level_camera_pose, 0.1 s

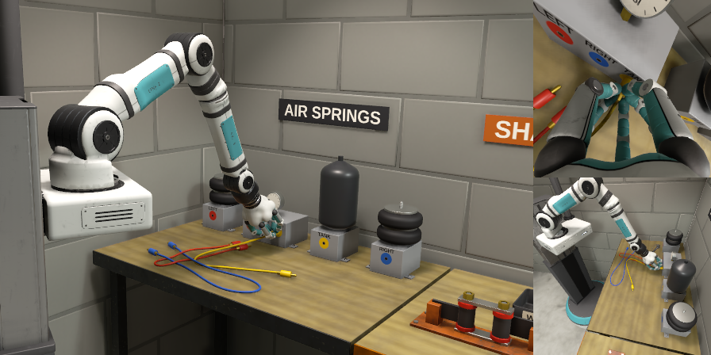R 29 529 1733, 40 75 53, 62 21 -76, 12, tips 0 -15 145, 12 -4 144, 8 10 145, -6 13 146, -13 -7 145. Base. Camera 591, 1 20 98, 100 -3 0
R507632683540575553562521424012t500500500i500500500m500500500r500500500l500500500 B500500500

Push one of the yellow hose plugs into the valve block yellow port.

R507632683540575553562521424023t500496501i507498502m504506502r495502501l494501501
